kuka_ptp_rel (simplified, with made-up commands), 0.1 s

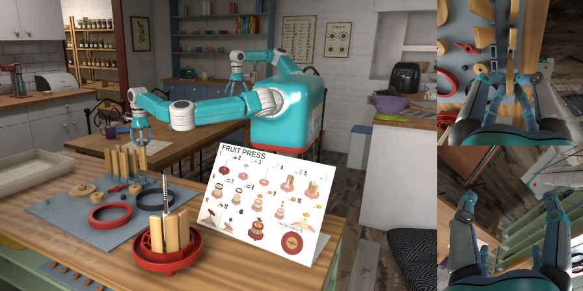R joints 103 78 -82 115 -67 90 147, 394 -282 318, 0 0 -100, 0 100 0, 126, tips 0 -73 123, 72 0 123, 0 72 123, -72 0 123. L joints 63 59 -47 72 -101 99 -26, 545 409 188, 1 0 -100, 66 -75 1, 14, tips 0 14 122, 14 0 122, 0 -13 123, -14 0 122. Torso joints 514. Base. Camera -384 1484 632, 43 -85 -31, -89 -45 0

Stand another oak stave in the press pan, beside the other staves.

R: PTP_REL {A1 -0.04, A2 0.02, A3 -0.01, A4 -0.05, A5 -0.01, A6 -0.01, A7 -0.08}
L: PTP_REL {A1 -2.28, A2 3.04, A3 1.37, A4 4.39, A5 1.66, A6 0.16, A7 5.32}
L: GRIP(0.0)
